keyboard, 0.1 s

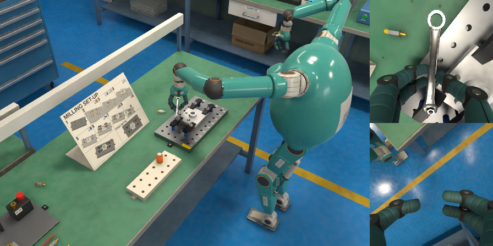R 600 1159 1988, -1 100 0, -35 -1 94, 30, tips 0 -24 130, 12 23 131, -12 23 130. L -25 1225 1515, -6 100 -1, 100 6 0, 8, tips 0 14 146, 12 -11 146, -12 -12 146. Base. Camera 1311, 1 66 75, 100 -1 0

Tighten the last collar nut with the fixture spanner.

R> x1 L> a1 w3 x8
